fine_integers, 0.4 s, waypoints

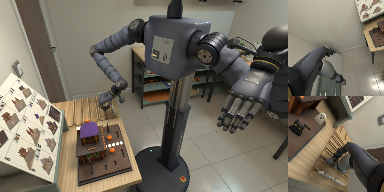R 309 -278 82, -13 -30 -95, 91 -41 0, 2, tips 15 37 124, 24 54 126, 6 55 125, -10 41 58, -21 40 53. L 288 425 448, 0 0 -100, -100 0 0, 96, tips 15 12 123, 21 -106 124, 4 -106 125, -13 -107 122, -28 -104 102. Base. Camera 720 514 731, -58 -61 -54, -73 68 3
30855,-27790,8170,24605,15985,-4095,234,1492,3737,12446,2409,5402,12612,641,5540,12506,-953,4093,5801,-2126,4000,5283,28757,42537,44839,22211,-22216,-3,9600,1503,1198,12309,2111,-10566,12424,400,-10620,12530,-1256,-10690,12154,-2816,-10437,10222,0,0,0

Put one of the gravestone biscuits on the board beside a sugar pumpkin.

32612,-18378,10662,24679,15777,-4152,0,1688,5094,11973,2260,4694,12359,581,5034,12258,-1006,4174,5637,-2100,4030,5238,28781,42601,44766,22204,-22215,0,9600,1503,1198,12309,2111,-10566,12424,400,-10620,12530,-1256,-10690,12154,-2816,-10437,10222,-1,-12,-3
